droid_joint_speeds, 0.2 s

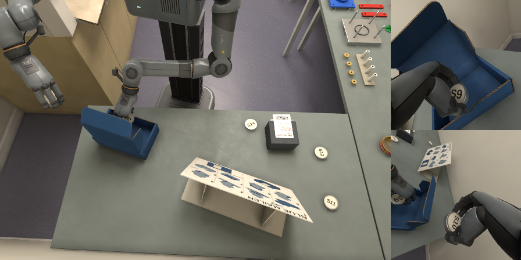R joints 30 71 -15 125 81 -71 -14, 547 -223 381, 20 -12 -97, 52 85 0, 49, tips 17 14 123, 26 79 124, 6 80 125, -15 73 121. L joints 18 12 -65 102 -17 -79 65, 450 -86 113, 8 -1 -100, -99 14 -8, 49, tips 16 -10 123, 26 -75 125, 6 -76 125, -15 -69 121. Torso joints 733. Base. Camera 826 331 1020, -40 -12 -91, -26 97 -1

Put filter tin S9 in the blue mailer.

[0.00, 0.00, 0.00, 0.00, 0.00, 0.00, 0.00, 0.64, 0.000, 0.000, 0.000, 0.000, 0.000, 0.000, 0.000, 0.000, 0.000, 0.000, 0.000, 0.000, 0.32, -0.51, 0.03, -0.62, 0.11, -0.09, 0.12, 0.64, 0.000, 0.000, 0.000, 0.000, 0.000, 0.000, 0.000, 0.000, 0.000, 0.000, 0.000, 0.000, -0.002, 0.000, 0.000, 0.00]
